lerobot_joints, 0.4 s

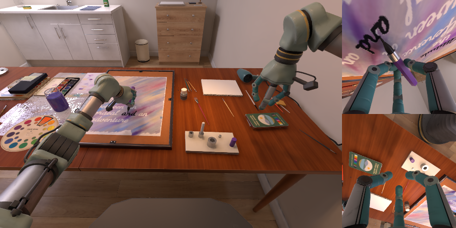R joints 103 48 -88 86 -128 128 85, 536 -325 980, 0 0 -100, 5 100 0, 34, tips 0 -25 146, 22 13 147, -22 13 147. L joints 60 20 -38 61 61 -79 -60, 770 211 813, 63 -15 -77, 23 97 0, 10, tips 0 20 146, 5 -8 143, -6 -8 143. Torso joints 267. Base. Head 0 42. Camera 110 -1 1309, 74 0 -67, 0 -100 0
{"right_j1.pos": 103.3, "right_j2.pos": 48.2, "right_j3.pos": -87.9, "right_j4.pos": 85.5, "right_j5.pos": -127.8, "right_j6.pos": 127.9, "right_j7.pos": 85.3, "right_grip.pos": 24, "right_thumb_x.pos": 0.0, "right_thumb_y.pos": -25.0, "right_thumb_z.pos": 146.4, "right_index_x.pos": 21.5, "right_index_y.pos": 12.6, "right_index_z.pos": 146.8, "right_middle_x.pos": -21.7, "right_middle_y.pos": 12.7, "right_middle_z.pos": 146.7, "left_j1.pos": 60.1, "left_j2.pos": 19.9, "left_j3.pos": -37.6, "left_j4.pos": 61.3, "left_j5.pos": 60.6, "left_j6.pos": -78.7, "left_j7.pos": -59.6, "left_grip.pos": 7, "left_thumb_x.pos": 0.0, "left_thumb_y.pos": 19.7, "left_thumb_z.pos": 146.0, "left_index_x.pos": 4.8, "left_index_y.pos": -8.2, "left_index_z.pos": 143.3, "left_middle_x.pos": -6.5, "left_middle_y.pos": -8.1, "left_middle_z.pos": 142.5, "t1.pos": 267.3, "forward.pos": 0.0, "left.pos": 0.0, "turn_left.pos": 0.0, "pan.pos": 0.0, "tilt.pos": 41.9}

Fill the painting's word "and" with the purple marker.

{"right_j1.pos": 103.3, "right_j2.pos": 48.2, "right_j3.pos": -87.9, "right_j4.pos": 85.5, "right_j5.pos": -127.8, "right_j6.pos": 127.9, "right_j7.pos": 85.3, "right_grip.pos": 24, "right_thumb_x.pos": 0.0, "right_thumb_y.pos": -24.6, "right_thumb_z.pos": 146.4, "right_index_x.pos": 21.4, "right_index_y.pos": 12.6, "right_index_z.pos": 146.9, "right_middle_x.pos": -21.4, "right_middle_y.pos": 13.3, "right_middle_z.pos": 146.6, "left_j1.pos": 58.7, "left_j2.pos": 21.3, "left_j3.pos": -37.4, "left_j4.pos": 64.8, "left_j5.pos": 61.2, "left_j6.pos": -80.3, "left_j7.pos": -58.0, "left_grip.pos": 0, "left_thumb_x.pos": 0.0, "left_thumb_y.pos": -3.0, "left_thumb_z.pos": 133.3, "left_index_x.pos": -10.1, "left_index_y.pos": 6.9, "left_index_z.pos": 130.4, "left_middle_x.pos": 9.4, "left_middle_y.pos": 3.8, "left_middle_z.pos": 130.5, "t1.pos": 267.3, "forward.pos": 0.0, "left.pos": 0.1, "turn_left.pos": 0.0, "pan.pos": 0.0, "tilt.pos": 41.9}
